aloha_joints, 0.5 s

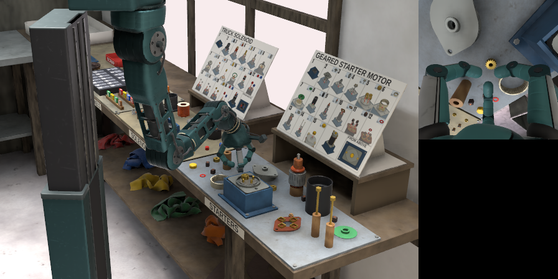R joints -60 9 97 -16 -62 -158, 322 366 45, 8 7 -99, -75 -65 -11, 24, tips 0 -20 137, 17 10 136, -17 10 137. Torso joints 788. Base. Camera 340 -1473 951, -6 91 -40, 100 6 0
[-1.056, 0.151, 1.685, -0.273, -1.076, -2.765, 0.16, 0.000, -0.020, 0.137, 0.017, 0.010, 0.136, -0.017, 0.010, 0.137, 0.788, 0.000, 0.000, 0.000]

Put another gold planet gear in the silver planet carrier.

[-1.048, 0.137, 1.566, -0.292, -0.948, -2.729, 0.19, 0.000, -0.022, 0.137, 0.019, 0.011, 0.136, -0.019, 0.011, 0.137, 0.788, 0.000, 0.000, 0.000]
